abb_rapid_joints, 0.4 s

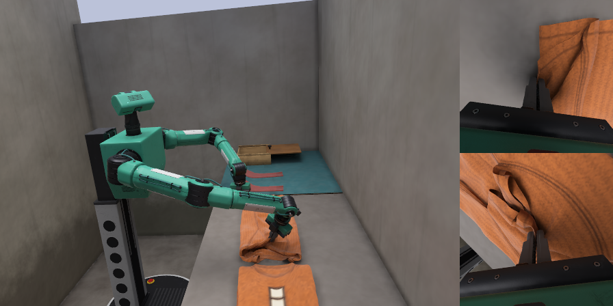R joints 80 22 -103 40 120 -87 -36, 715 -228 38, -35 30 -89, 68 -57 -46, 4. L joints 81 43 -105 104 -103 70 -36, 550 203 15, 1 0 -100, 99 -17 1, 2. Torso joints 644. Base. Camera 722 -1559 840, -12 95 -28, 99 10 -8
T_ROB_R: MoveAbsJ [80.3,22.1,-103.2,40.3,120.3,-87.3,-35.7], vmax, fine, tool0;
T_ROB_R: g_MoveTo 3.7;
T_ROB_L: MoveAbsJ [80.9,42.8,-105.3,103.6,-102.8,70.4,-35.5], vmax, fine, tool0;
T_ROB_L: g_MoveTo 2.0;
Set_torso [644.0];
Set_base [0.0,0.0,0.0];

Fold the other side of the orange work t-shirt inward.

T_ROB_R: MoveAbsJ [80.4,22.2,-103.2,40.6,120.3,-87.3,-35.5], vmax, fine, tool0;
T_ROB_R: g_MoveTo 1.6;
T_ROB_L: MoveAbsJ [81.9,44.0,-105.2,104.6,-102.3,71.7,-36.5], vmax, fine, tool0;
T_ROB_L: g_MoveTo 1.3;
